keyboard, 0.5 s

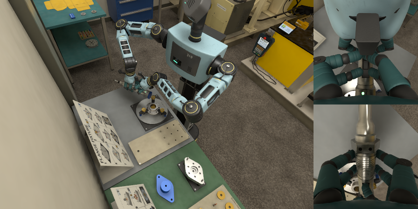R -128 966 845, -1 100 0, 42 0 91, 30, tips 18 -23 130, 19 23 130, -19 23 130, -19 -24 130. L -87 933 826, -65 69 30, 42 0 91, 0, tips 1 0 132, 19 -13 105, -19 -12 105, -19 12 105. Base. Camera 1079, 4 81 59, 100 -5 0

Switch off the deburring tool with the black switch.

R> x15 L> d13 s6
